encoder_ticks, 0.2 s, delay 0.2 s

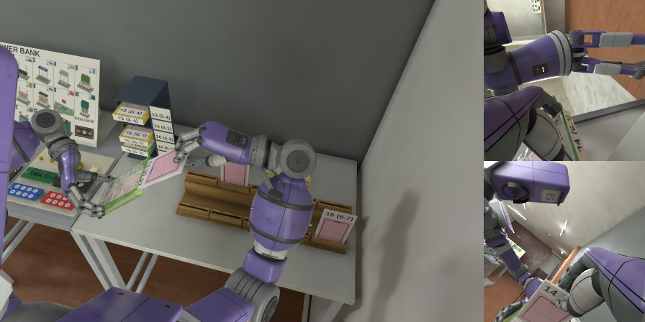R joints 60 21 9 100 116 -96 -40, 419 -127 378, -1 81 -59, -10 59 80, 0, tips 15 38 124, 24 52 125, 6 53 125, -10 43 56. L joints 80 48 -65 89 138 -89 -157, 409 82 189, 8 -86 -50, 99 11 -2, 90, tips 14 9 124, 21 -96 125, 4 -96 126, -12 -97 122. Torso joints 486. Base. Camera -6 -326 857, 68 13 -72, 23 -97 5
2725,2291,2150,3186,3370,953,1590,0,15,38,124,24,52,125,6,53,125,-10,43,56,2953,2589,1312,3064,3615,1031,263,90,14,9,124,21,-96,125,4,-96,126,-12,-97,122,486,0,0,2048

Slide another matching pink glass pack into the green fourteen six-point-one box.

2729,2248,2084,3114,3348,938,1553,0,16,50,120,22,46,123,5,47,123,-10,43,56,2953,2589,1312,3065,3615,1032,263,76,14,-29,127,20,-67,125,4,-84,125,-13,-91,123,486,0,0,2048
